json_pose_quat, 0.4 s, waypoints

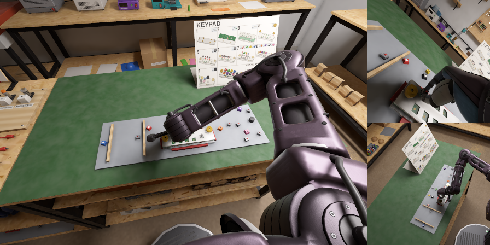R 457 -133 51, 5 -1 -100, 97 -25 5, 2, tips 13 29 104, 13 51 105, 6 37 54, -9 35 49, -18 34 44. Base. Head -24 52. Camera 120 -33 554, 57 -25 -78, -40 -92 0
{"arm": {"position": [0.457, -0.133, 0.051], "rotation": [0.018, 0.789, 0.614, 0.015], "gripper": 0.002, "thumb": [0.013, 0.029, 0.104], "index": [0.013, 0.051, 0.105], "middle": [0.006, 0.037, 0.054], "ring": [-0.009, 0.035, 0.049], "little": [-0.018, 0.034, 0.044]}, "base": [0.000, 0.000, 0.000], "head": [-0.412, 0.900]}

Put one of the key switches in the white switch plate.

{"arm": {"position": [0.456, -0.133, 0.048], "rotation": [0.018, 0.787, 0.616, 0.015], "gripper": 0.000, "thumb": [0.014, 0.037, 0.102], "index": [0.014, 0.044, 0.103], "middle": [0.005, 0.037, 0.055]}, "head": [-0.410, 0.901]}
